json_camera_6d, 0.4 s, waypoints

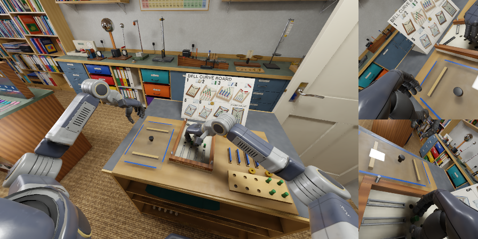R 68 116 645, -1 72 69, -69 -50 51, 24, tips 15 27 124, 24 66 125, 6 66 126, -10 41 63, -22 40 57. L -218 -6 640, 0 76 65, -60 52 -61, 39, tips 15 -20 124, 21 -74 125, 4 -74 125, -12 -74 122, -28 -76 109. Base. Camera 563, 0 -76 -65
{"right": {"position": [0.068, 0.116, 0.645], "rotation": [-0.720, 0.471, -0.510, -0.694, -0.504, 0.514], "gripper": 0.024, "thumb": [0.015, 0.027, 0.124], "index": [0.024, 0.066, 0.125], "middle": [0.006, 0.066, 0.126], "ring": [-0.010, 0.041, 0.063], "little": [-0.022, 0.040, 0.057]}, "left": {"position": [-0.218, -0.006, 0.640], "rotation": [0.798, 0.393, -0.457, -0.603, 0.518, -0.606], "gripper": 0.039, "thumb": [0.015, -0.020, 0.124], "index": [0.021, -0.074, 0.125], "middle": [0.004, -0.074, 0.125], "ring": [-0.012, -0.074, 0.122], "little": [-0.028, -0.076, 0.109]}, "base": [0.000, 0.000, 0.000]}

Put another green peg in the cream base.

{"right": {"position": [0.079, 0.098, 0.620], "rotation": [-0.720, 0.471, -0.510, -0.694, -0.504, 0.514], "gripper": 0.024, "thumb": [0.015, 0.027, 0.124], "index": [0.024, 0.067, 0.126], "middle": [0.006, 0.067, 0.125], "ring": [-0.010, 0.041, 0.065], "little": [-0.022, 0.040, 0.058]}, "left": {"position": [-0.217, -0.006, 0.640], "rotation": [0.798, 0.394, -0.457, -0.603, 0.518, -0.606], "gripper": 0.040, "thumb": [0.015, -0.019, 0.124], "index": [0.021, -0.074, 0.125], "middle": [0.004, -0.074, 0.125], "ring": [-0.012, -0.074, 0.122], "little": [-0.028, -0.077, 0.109]}, "base": [0.000, 0.000, 0.000]}
